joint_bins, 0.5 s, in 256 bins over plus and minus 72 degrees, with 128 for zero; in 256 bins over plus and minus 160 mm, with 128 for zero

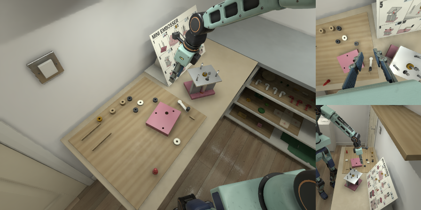R joints 5 41 23 94 -12 38 -24, 587 152 175, 13 16 -98, 70 -72 -3, 40. Torso joints 431. Base. Camera 68 356 743, 54 -14 -83, -18 -98 4

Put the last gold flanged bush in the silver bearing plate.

92 136 113 121 127 125 172 73 128 128 128 128
